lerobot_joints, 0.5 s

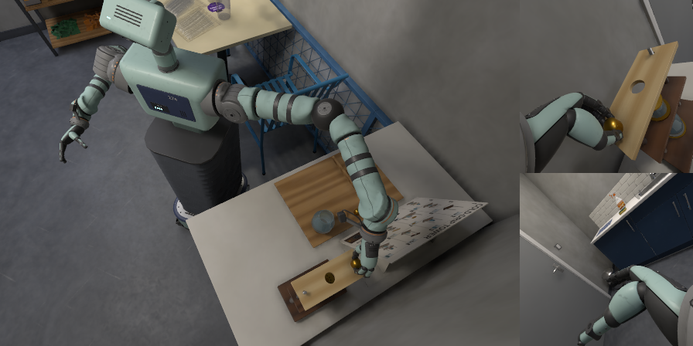R joints -46 36 17 139 68 -17 81, 296 -334 197, 67 73 -10, 69 -67 -27, 81, tips 13 -10 103, 18 89 104, 3 90 105. L joints 6 110 -23 61 143 -53 -3, 388 728 300, 1 0 -100, -93 -36 -1, 17, tips 17 -24 104, 20 -55 105, 4 -52 105. Torso joints 291. Base. Camera 628 492 1115, -46 -13 -88, -31 95 3
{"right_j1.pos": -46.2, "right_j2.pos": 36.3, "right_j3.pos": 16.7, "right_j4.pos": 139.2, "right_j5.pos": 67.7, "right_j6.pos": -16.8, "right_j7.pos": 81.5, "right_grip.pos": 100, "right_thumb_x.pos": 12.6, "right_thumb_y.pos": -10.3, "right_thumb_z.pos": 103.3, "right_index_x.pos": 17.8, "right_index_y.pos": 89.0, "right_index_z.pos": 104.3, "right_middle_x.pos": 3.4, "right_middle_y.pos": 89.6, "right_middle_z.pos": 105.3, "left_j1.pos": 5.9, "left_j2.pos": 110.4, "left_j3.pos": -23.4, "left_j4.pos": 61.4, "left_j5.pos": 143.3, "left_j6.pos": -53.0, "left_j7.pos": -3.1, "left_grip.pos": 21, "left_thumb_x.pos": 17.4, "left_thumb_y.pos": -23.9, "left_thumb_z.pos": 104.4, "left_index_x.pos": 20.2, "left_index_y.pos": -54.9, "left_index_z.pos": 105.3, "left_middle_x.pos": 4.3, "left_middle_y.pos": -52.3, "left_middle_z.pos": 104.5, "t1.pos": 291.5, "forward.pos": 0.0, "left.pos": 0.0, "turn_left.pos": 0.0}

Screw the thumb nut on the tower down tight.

{"right_j1.pos": -46.2, "right_j2.pos": 36.3, "right_j3.pos": 16.7, "right_j4.pos": 139.2, "right_j5.pos": 67.6, "right_j6.pos": -16.8, "right_j7.pos": 81.5, "right_grip.pos": 100, "right_thumb_x.pos": 12.6, "right_thumb_y.pos": -10.3, "right_thumb_z.pos": 103.3, "right_index_x.pos": 17.8, "right_index_y.pos": 89.0, "right_index_z.pos": 104.3, "right_middle_x.pos": 3.4, "right_middle_y.pos": 89.6, "right_middle_z.pos": 105.3, "left_j1.pos": 6.1, "left_j2.pos": 110.1, "left_j3.pos": -23.1, "left_j4.pos": 61.2, "left_j5.pos": 142.9, "left_j6.pos": -53.5, "left_j7.pos": -3.2, "left_grip.pos": 32, "left_thumb_x.pos": 16.7, "left_thumb_y.pos": -18.0, "left_thumb_z.pos": 104.6, "left_index_x.pos": 20.5, "left_index_y.pos": -60.0, "left_index_z.pos": 105.3, "left_middle_x.pos": 4.1, "left_middle_y.pos": -57.7, "left_middle_z.pos": 104.9, "t1.pos": 291.5, "forward.pos": 0.1, "left.pos": 0.0, "turn_left.pos": 0.0}
